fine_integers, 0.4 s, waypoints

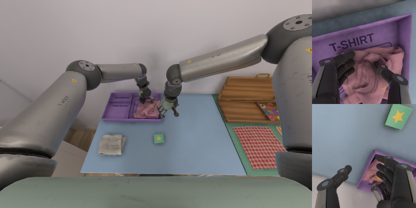R 507 -75 905, 15 1 -99, -40 91 -5, 61, tips 0 -40 145, 23 38 146, 0 39 147, -23 38 146. L 664 66 811, 3 -12 -99, -32 -94 11, 45, tips 0 32 145, 23 -30 146, 0 -30 147, -23 -30 147. Base. Head 0 52. Camera 131 -1 1452, 62 0 -79, 0 -100 0
50707,-7528,90472,-6199,29330,-372,6074,0,-3990,14490,2303,3786,14638,0,3854,14670,-2303,3815,14626,66442,6555,81081,29839,-4939,803,4477,0,3234,14482,2303,-3016,14646,0,-3013,14679,-2303,-3005,14663,0,0,0,-15,9013

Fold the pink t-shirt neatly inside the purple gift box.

50721,-7490,90473,-6202,29333,-393,6084,0,-3945,14486,2303,3796,14631,0,3808,14661,-2303,3847,14629,66385,6260,80855,29254,-4838,910,3002,0,2466,14485,2303,-2186,14643,0,-2185,14678,-2303,-2188,14662,-1,-5,3,-23,9012
